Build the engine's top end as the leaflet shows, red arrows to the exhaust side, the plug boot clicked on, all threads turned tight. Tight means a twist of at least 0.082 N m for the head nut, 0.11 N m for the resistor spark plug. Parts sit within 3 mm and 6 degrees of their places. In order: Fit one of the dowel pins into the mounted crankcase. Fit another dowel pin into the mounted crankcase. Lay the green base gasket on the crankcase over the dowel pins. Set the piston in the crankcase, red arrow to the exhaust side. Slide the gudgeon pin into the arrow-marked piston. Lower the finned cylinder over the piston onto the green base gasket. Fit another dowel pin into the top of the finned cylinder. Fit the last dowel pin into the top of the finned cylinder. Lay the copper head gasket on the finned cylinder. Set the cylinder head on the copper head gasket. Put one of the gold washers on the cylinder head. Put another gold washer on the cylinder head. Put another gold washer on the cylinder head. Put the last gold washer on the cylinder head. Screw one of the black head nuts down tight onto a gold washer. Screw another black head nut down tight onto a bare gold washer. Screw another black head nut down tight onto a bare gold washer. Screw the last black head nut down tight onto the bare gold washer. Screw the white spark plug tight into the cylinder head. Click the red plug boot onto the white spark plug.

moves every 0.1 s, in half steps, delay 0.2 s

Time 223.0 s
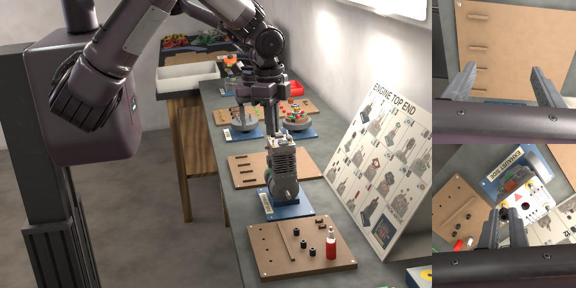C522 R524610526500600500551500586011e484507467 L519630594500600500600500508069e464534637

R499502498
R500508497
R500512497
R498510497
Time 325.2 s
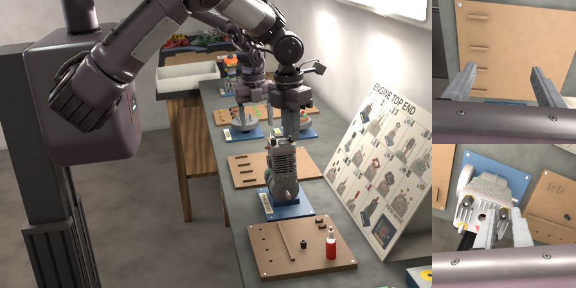C522 R535615527500600500559500419018e490514470 L519630594500600500600500508069e464534638

R499498498500394500500e505506504
R499498498500394500500e504504505
R498500497500394500500e501502504
R498500497502396499500e502504503
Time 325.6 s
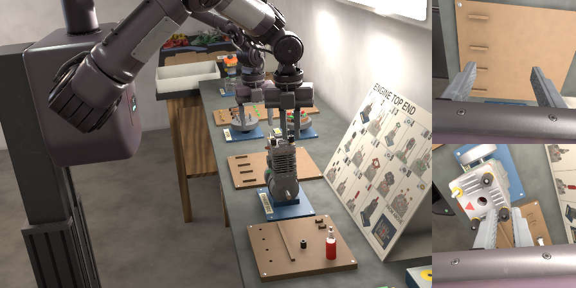C522 R535615527500600500599500486018e490514470 L519630594500600500600500508069e464534638

R498498497502396499500e501500504
R498498497500394500500e500500507
R499498498499402498500
R499500498499440498500
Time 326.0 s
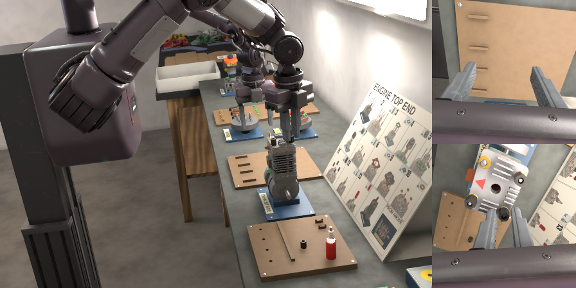C522 R535615527500600501579500562018e490513470 L519630594500600500600500508069e464534638

R496498498500480500500
hold
R498498497500500500482
hold
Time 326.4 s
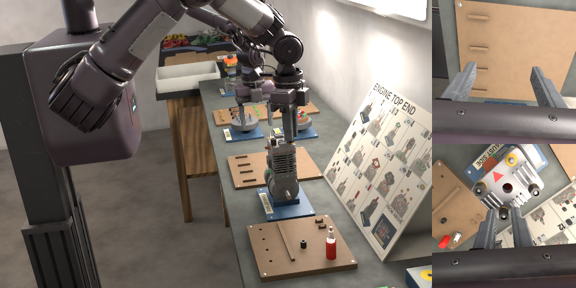C522 R535615527500600500551500586018e488512471 L519630594500600500600500508069e464534638

hold
hold
hold
hold
